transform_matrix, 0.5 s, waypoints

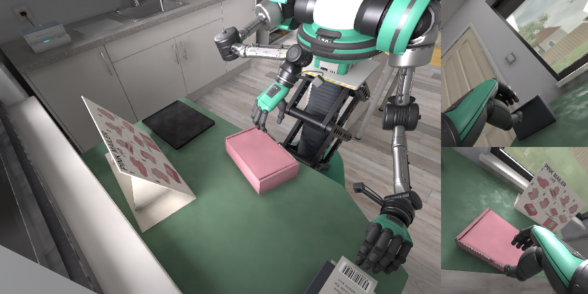R 448 37 145, -7 2 -100, 96 -28 -7, 46, tips 15 16 125, 21 77 125, 4 77 125, -12 78 122, -27 80 109. L 619 432 79, 91 3 -42, -42 0 -91, 22, tips 15 -29 124, 21 -65 125, 4 -68 125, -12 -68 122, -27 -70 109. Base. Camera 934 382 643, -43 -56 -71, -73 67 -9
right matrix: 0.279 0.958 -0.072 0.448 0.960 -0.278 0.019 0.037 -0.002 -0.074 -0.997 0.145; gripper: 0.046; thumb: 0.015 0.016 0.125; index: 0.021 0.077 0.125; middle: 0.004 0.077 0.125; ring: -0.012 0.078 0.122; little: -0.027 0.080 0.109
left matrix: 0.028 -0.422 0.906 0.619 -1.000 -0.003 0.030 0.432 -0.010 -0.907 -0.421 0.079; gripper: 0.022; thumb: 0.015 -0.029 0.124; index: 0.021 -0.065 0.125; middle: 0.004 -0.068 0.125; ring: -0.012 -0.068 0.122; little: -0.027 -0.070 0.109
base: 0.000 0.000 0.000

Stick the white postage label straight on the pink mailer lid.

right matrix: 0.279 0.958 -0.072 0.447 0.960 -0.278 0.019 0.037 -0.002 -0.074 -0.997 0.146; index: 0.021 0.076 0.125
left matrix: 0.031 -0.424 0.905 0.643 -0.999 -0.003 0.033 0.433 -0.011 -0.906 -0.424 0.079; gripper: 0.026; thumb: 0.015 -0.026 0.124; index: 0.021 -0.067 0.125; middle: 0.004 -0.066 0.125; ring: -0.012 -0.069 0.122
